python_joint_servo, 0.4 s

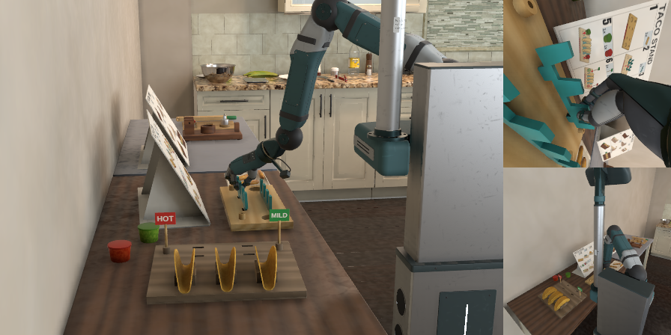R joints -55 55 113 -41 -48, 403 468 72, 60 8 -79, -3 100 7, 4, tips 15 36 124, 22 54 126, 4 57 125. Torso joints 807. Base. Camera -1440 611 597, 96 -9 -25, -10 -100 -1
arm.servo_j([-0.965, 0.955, 1.968, -0.721, -0.843])
arm.gripper.move(0.004)
arm.move_thumb(0.015, 0.036, 0.124)
arm.move_index(0.022, 0.054, 0.126)
arm.move_middle(0.004, 0.057, 0.125)
torso.move(0.807)
base.move(0.000, 0.000, 0.000)

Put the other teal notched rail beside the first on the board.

arm.servo_j([-0.963, 0.983, 1.951, -0.728, -0.844])
arm.gripper.move(0.000)
arm.move_thumb(0.018, 0.045, 0.121)
arm.move_index(0.021, 0.046, 0.123)
arm.move_middle(0.004, 0.055, 0.124)
